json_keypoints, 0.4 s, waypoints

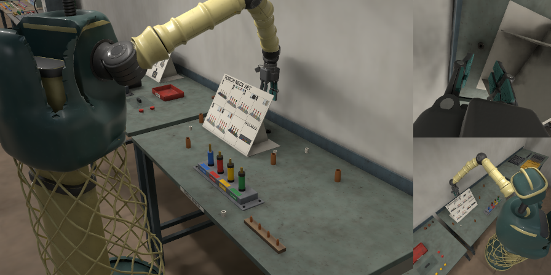R 804 -429 189, -6 3 -100, -89 45 7, 45. Base. Camera -1059 -1331 957, 74 51 -43, 55 -84 -5
{"arm": {"points": [810.9, -432.5, 308.9, 832.7, -443.3, 186.9, 774.5, -413.8, 191.4]}, "base": [0.0, 0.0, 0.000]}

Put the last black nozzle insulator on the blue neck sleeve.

{"arm": {"points": [809.7, -434.5, 170.8, 831.5, -445.2, 48.8, 773.4, -415.6, 53.4]}}
